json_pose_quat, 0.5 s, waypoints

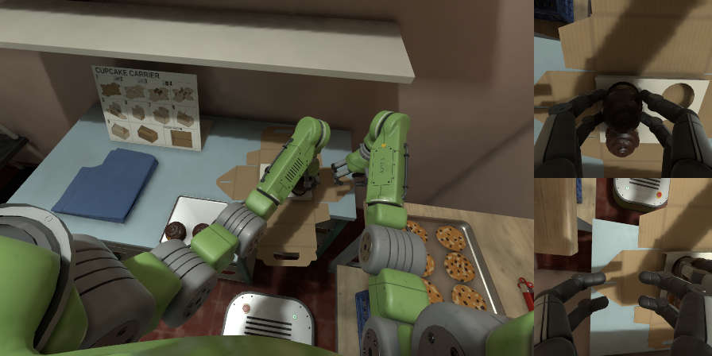R 548 -206 93, -2 14 -99, -14 98 14, 40, tips 18 -28 130, 18 28 131, -18 28 130, -18 -28 130. L 534 -50 62, -1 0 -100, -12 99 0, 44, tips 19 30 146, 18 -31 146, -18 -32 146, -18 31 146. Base. Head 8 57. Camera 104 9 747, 54 8 -84, 14 -99 0
{"right": {"position": [0.548, -0.206, 0.093], "rotation": [0.006, 0.072, -0.995, -0.069], "gripper": 0.040, "thumb": [0.018, -0.028, 0.130], "index": [0.018, 0.028, 0.131], "middle": [-0.018, 0.028, 0.130], "ring": [-0.018, -0.028, 0.130]}, "left": {"position": [0.534, -0.050, 0.062], "rotation": [0.003, 0.060, -0.998, -0.001], "gripper": 0.044, "thumb": [0.019, 0.030, 0.146], "index": [0.018, -0.031, 0.146], "middle": [-0.018, -0.032, 0.146], "ring": [-0.018, 0.031, 0.146]}, "base": [0.000, 0.000, 0.000], "head": [0.141, 0.995]}

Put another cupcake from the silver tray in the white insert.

{"right": {"position": [0.548, -0.205, 0.093], "rotation": [0.003, 0.077, -0.995, -0.066]}, "left": {"position": [0.534, -0.050, 0.051], "rotation": [0.004, 0.060, -0.998, 0.000], "gripper": 0.030, "thumb": [0.018, 0.028, 0.145], "index": [0.018, -0.027, 0.145], "middle": [-0.018, -0.027, 0.145], "ring": [-0.018, 0.026, 0.145]}}
